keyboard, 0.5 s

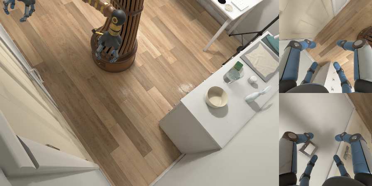R -639 1047 936, -50 76 -40, 63 0 -78, 104, tips 0 -67 179, 57 0 179, 0 57 179, -57 0 179. L -49 1056 690, -22 95 -23, -64 4 76, 103, tips 0 65 179, 57 0 179, 0 -57 179, -57 0 179. Camera 2245, 15 92 37, 99 -16 0

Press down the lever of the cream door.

R> a39 f28 s7 k8 j9 x27 thumb 0 9 -1 index -6 0 -1 middle 0 -6 -1 ring 6 0 -1 L> a109 f44 s24 k5 q1 j5 x11 thumb 0 -3 -1 index -2 0 0 middle 0 2 0 ring 2 0 0
